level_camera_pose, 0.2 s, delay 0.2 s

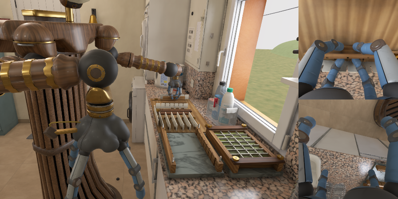R -104 373 413, 0 100 0, 45 0 89, 195, tips 0 -110 179, 109 0 179, 0 109 179, -109 0 179. L 266 640 1799, 0 100 0, -61 -1 -79, 39, tips 0 30 179, 30 0 179, 0 -29 179, -29 0 179. Base. Camera 697, 1 35 94, 100 -4 0
R474593353500600500545500589195t500500500i500500500m500500500r500500500 L566660700500600500439499421039t500500500i500500500m500500500r500500500 B500500500

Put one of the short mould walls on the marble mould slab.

L566660700500600500439500421029t500495500i494500500m500505500r505500500
